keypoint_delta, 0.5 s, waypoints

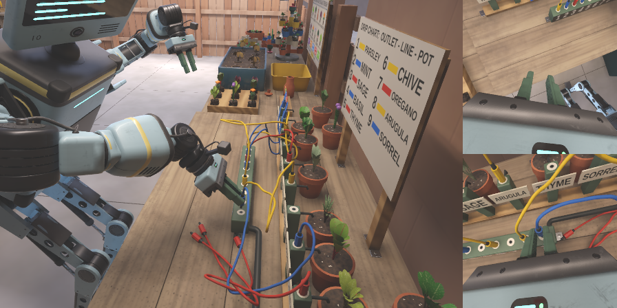R 27 478 600, 70 71 -8, -10 -1 -99, 14. L -154 304 1174, 35 89 -29, -64 1 -77, 27. Base. Camera 1370, 1 50 86, 100 -2 0

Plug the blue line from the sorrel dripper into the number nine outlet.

R497507501502496485505496512 L500500500
